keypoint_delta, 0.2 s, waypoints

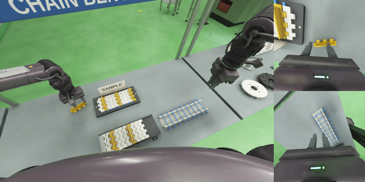R 366 420 327, 0 100 -1, -9 0 -100, 19. L -357 600 318, 0 100 -1, -88 0 -48, 50. Base. Camera 668, 0 83 56, 100 0 0

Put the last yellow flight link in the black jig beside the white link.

R500500500 L468509511504500494494500509
